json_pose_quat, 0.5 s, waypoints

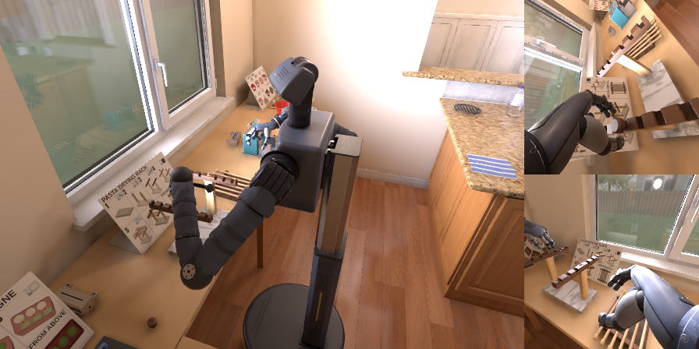R 322 -330 322, 10 60 -79, 96 15 24, 53, tips 15 12 124, 24 81 125, 6 81 126, -10 40 66, -21 39 60. L 470 138 289, 34 12 -93, -36 93 -1, 46, tips 15 -16 125, 23 -77 126, 6 -77 126, -10 -40 65, -21 -39 59. Base. Camera -146 929 1059, 27 -78 -56, -94 -33 0
{"right": {"position": [0.322, -0.330, 0.322], "rotation": [0.156, -0.587, -0.742, -0.283], "gripper": 0.053, "thumb": [0.015, 0.012, 0.124], "index": [0.024, 0.081, 0.125], "middle": [0.006, 0.081, 0.126], "ring": [-0.010, 0.040, 0.066], "little": [-0.021, 0.039, 0.060]}, "left": {"position": [0.470, 0.138, 0.289], "rotation": [0.181, -0.181, 0.966, 0.030], "gripper": 0.046, "thumb": [0.015, -0.016, 0.125], "index": [0.023, -0.077, 0.126], "middle": [0.006, -0.077, 0.126], "ring": [-0.010, -0.040, 0.065], "little": [-0.021, -0.039, 0.059]}, "base": [0.000, 0.000, 0.000]}

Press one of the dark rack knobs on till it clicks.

{"right": {"rotation": [0.160, -0.589, -0.739, -0.285], "index": [0.024, 0.080, 0.125], "little": [-0.021, 0.039, 0.059]}, "left": {"position": [0.463, 0.159, 0.307], "rotation": [0.028, -0.186, 0.982, 0.006], "middle": [0.007, -0.077, 0.126], "ring": [-0.010, -0.040, 0.066]}}
